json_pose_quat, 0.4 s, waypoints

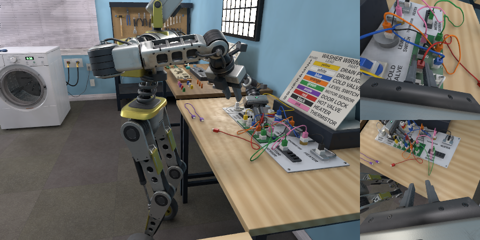R 413 -320 276, 26 52 -81, 90 -44 0, 28. L 532 76 52, 33 -67 -67, -90 -44 -1, 17. Base. Camera 453 -1112 515, -25 89 -39, 96 27 0
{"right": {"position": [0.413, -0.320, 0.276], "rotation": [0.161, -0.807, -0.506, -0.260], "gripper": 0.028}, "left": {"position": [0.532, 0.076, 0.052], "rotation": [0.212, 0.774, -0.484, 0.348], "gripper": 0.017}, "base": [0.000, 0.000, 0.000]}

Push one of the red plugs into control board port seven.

{"right": {"position": [0.415, -0.320, 0.275], "rotation": [0.162, -0.807, -0.505, -0.259]}, "left": {"position": [0.532, 0.076, 0.041], "rotation": [0.211, 0.777, -0.486, 0.341], "gripper": 0.000}}
